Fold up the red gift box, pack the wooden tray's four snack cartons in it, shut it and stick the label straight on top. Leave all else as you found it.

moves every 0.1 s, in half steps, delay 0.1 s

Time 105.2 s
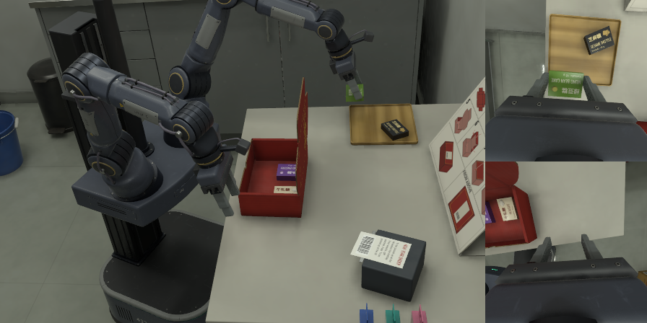C538 R470727503525597495481500402060e392664551 L560740633535593495486500401068e471666670

L403488479
L393494476
L387498474
L389498475
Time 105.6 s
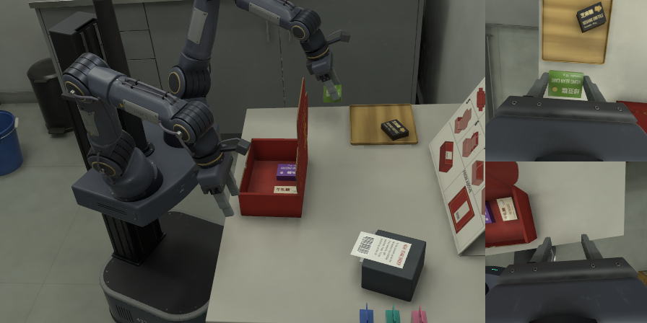C538 R470727503525597495481500402060e392664551 L542737629535593495486500401068e460661676

L387498474500502500500
L392498474
L398498471
L408498466
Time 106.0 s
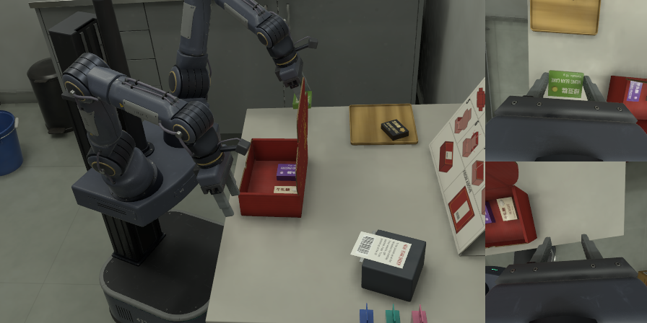C538 R470727503525597495481500402060e392664551 L519737623536593495485500401068e451660685

L425498455
L439498442
L451500422
L464500408
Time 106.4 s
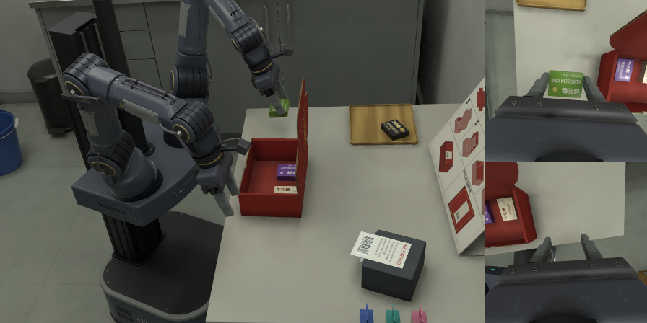C538 R470727503525597495481500402060e392664551 L503737614536593495485500401068e449659684

L470500395
L469498393
L469498393
L468498390
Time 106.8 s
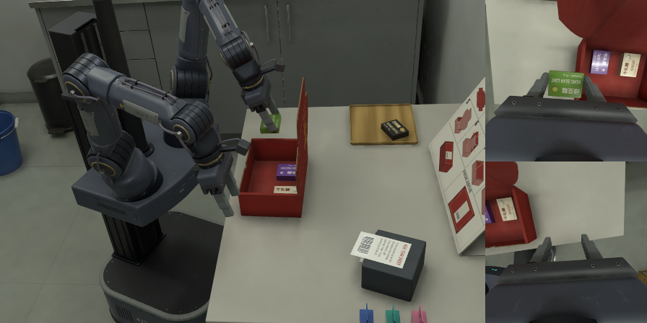C538 R470727502525597495481500402060e392664551 L497737594535593495485500401068e451659668

L472498392498502499500
L470498391
L472500395
L473502397
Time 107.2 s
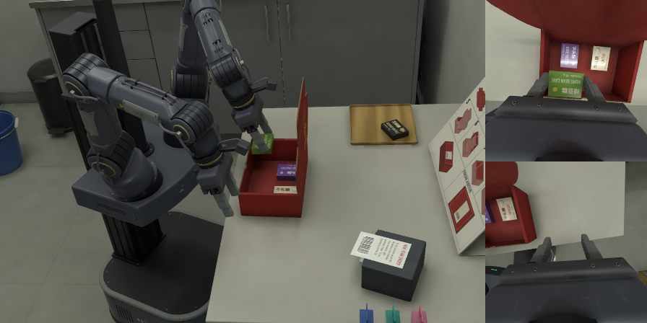C538 R470727502525597495481500402060e392664551 L490737571536593495485500401068e451662648

L476506411
L482514429
L493526454
L499540471
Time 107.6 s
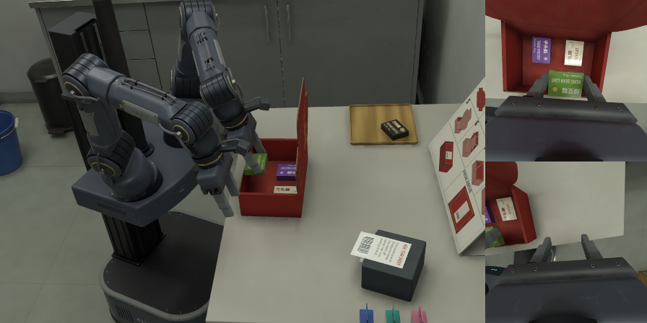C538 R470727502525597495481500402060e392664551 L486738552536593495485500401068e450670631

L507556488
L513566498
L513560506
L506548506
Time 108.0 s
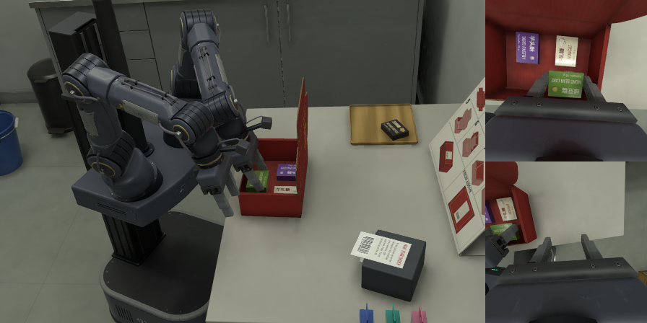C538 R470727502525597495481500402060e392664551 L487749548536593494485500401068e451673625

L502540504
L501536503500500500510
L501522503
hold
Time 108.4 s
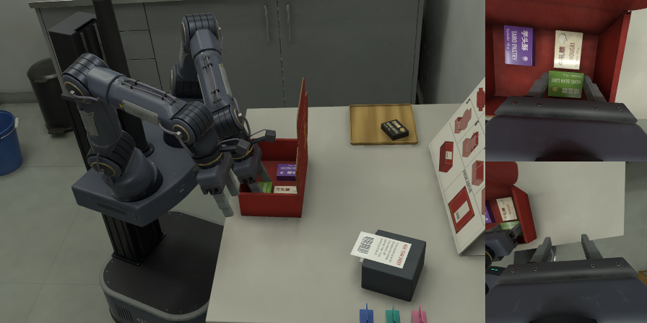C538 R470727502525597495481500402060e392664551 L488759548536593494484500401068e452675623

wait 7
L501498503
hold
hold
L500500504
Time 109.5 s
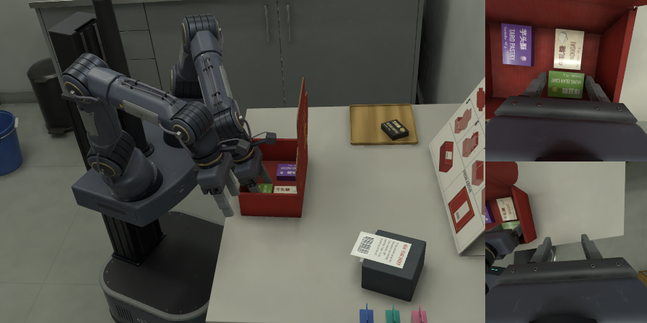C538 R470727502525597495481500402060e392664551 L488760548536593494485500401078e452676623

hold
L501492503
L499464502
L499434502
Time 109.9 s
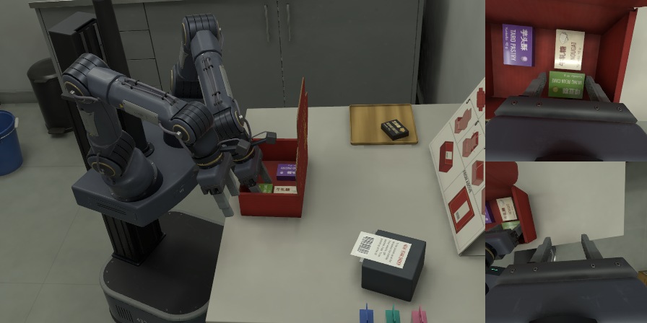C538 R470727502525597495481500402060e392664551 L488759548536593495485500401078e452675623

L500416507
L502418515
L505432531500498500500
L507450546
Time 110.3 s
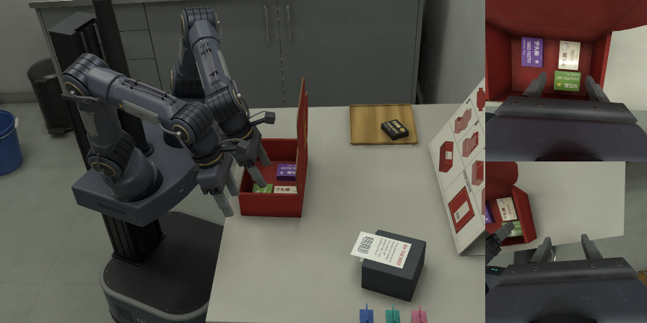C538 R470727502525597495481500402060e392664551 L489743550536593494485500401078e451672627

L513470571500496500500
L518482590500494500500
L522492607500492500500
L524496615500492500500
